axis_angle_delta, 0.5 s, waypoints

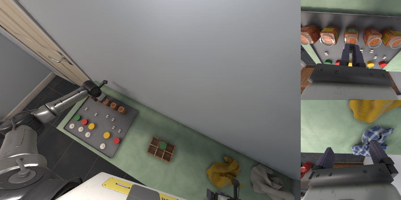R 50 -399 171, 0 0 -100, 0 -100 0, 94. L 418 441 122, 0 0 -100, -35 -94 0, 12. Base. Head 15 69. Camera 214 15 883, 35 9 -93, 26 -97 0

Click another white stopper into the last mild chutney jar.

right position: 0.0 0.0 0.0
left position: 0.1 -0.2 -3.2; rotation: 0.07 -0.99 0.11 0.4; gripper: 0.0
base: 0.0 0.0 0.0
head: 0.1 0.0
